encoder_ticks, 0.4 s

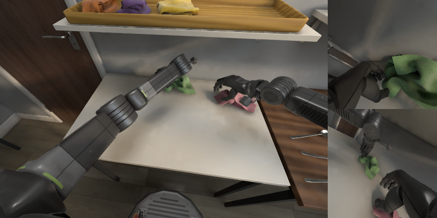R joints 81 56 -86 99 72 -27 11, 588 -182 96, 27 21 -94, 74 58 35, 40, tips 15 19 124, 21 74 125, 4 74 125, -13 75 121, -27 76 110. L joints 71 -3 -54 47 4 -90 80, 687 89 47, 8 8 -99, -72 -69 -11, 31, tips 15 -24 124, 21 -70 126, 4 -70 126, -12 -71 122, -28 -73 109. Torso joints 234. Base. Head 8 46. Camera 120 9 535, 62 10 -78, 14 -99 -2
2971,2684,1071,3169,2862,1744,2174,40,15,19,124,21,74,125,4,74,125,-13,75,121,-27,76,110,2858,2018,1437,2584,2092,1021,2953,31,15,-24,124,21,-70,126,4,-70,126,-12,-71,122,-28,-73,109,234,0,0,2048,2140,2571

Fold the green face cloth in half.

2971,2685,1072,3170,2861,1743,2175,40,15,19,124,21,74,125,4,74,125,-13,75,121,-27,76,110,2872,2015,1404,2545,2135,1042,2978,31,15,-24,124,21,-70,126,4,-70,126,-13,-71,122,-28,-73,109,234,0,0,2048,2141,2571
